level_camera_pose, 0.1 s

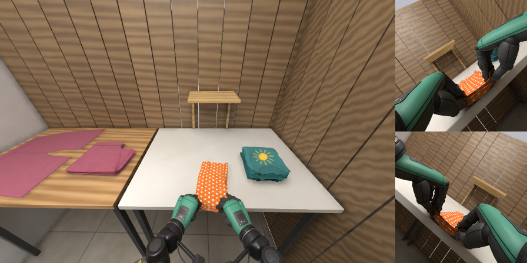R 83 535 290, -28 76 58, -23 -64 73, 0, tips 14 40 124, 22 50 126, 5 48 126, -12 47 122, -28 86 110. L -4 536 303, 29 77 56, -30 64 -71, 0, tips 15 -39 125, 22 -49 125, 4 -47 125, -13 -47 121, -28 -49 110. Base. Camera 1369, -1 52 85, 100 1 0
R521634322472576558477436573000t500500500i500500500m500500500r500500500l500500500 L499634326529577556470564429000t500500500i500500500m500500500r500500500l500500500 B500500500

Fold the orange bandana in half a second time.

R521630325471581551478443579000t506537479i497476488m501487493l500502500 L499631328528583549468556423000t506461478i497523488m501511494r500499501
